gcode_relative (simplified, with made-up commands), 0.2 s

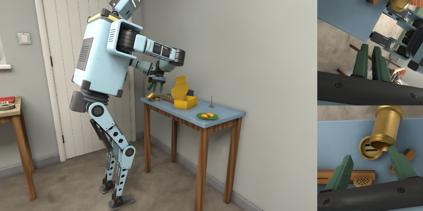R 394 -8 829, -21 -3 -98, -20 98 1, 61. L 426 172 822, -70 -37 -61, -53 -29 79, 9. Base. Camera -427 -1267 1140, 53 80 -28, 83 -55 0

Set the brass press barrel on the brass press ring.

T1 G91 G1 X-0.3 Y0.1 Z1.2 A2.1 B-6.9 C21.3 S60.8
T2 G91 G1 X0.0 Y0.0 Z0.0 A0.0 B0.0 C0.0 S9.3
